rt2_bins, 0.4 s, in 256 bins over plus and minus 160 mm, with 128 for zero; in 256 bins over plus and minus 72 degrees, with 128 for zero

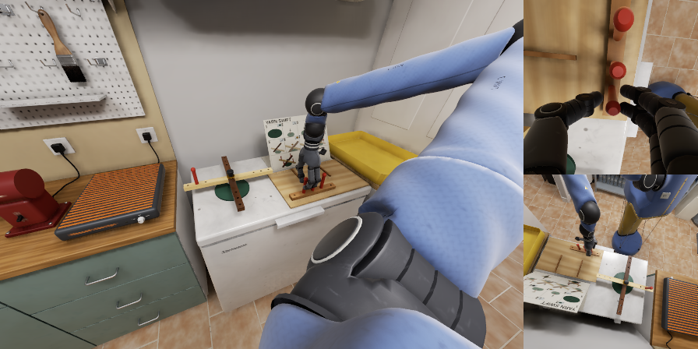R 383 -686 91, 0 0 -100, -90 44 0, 26, tips 0 -24 177, 15 24 178, -15 24 177. Base. Head -49 35. Camera 110 -75 589, 54 -61 -58, -75 -66 0

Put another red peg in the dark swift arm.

0 128 128 127 128 128 128 228 128 131 128 128 125 128 128 126 128 128 128 128 128 128
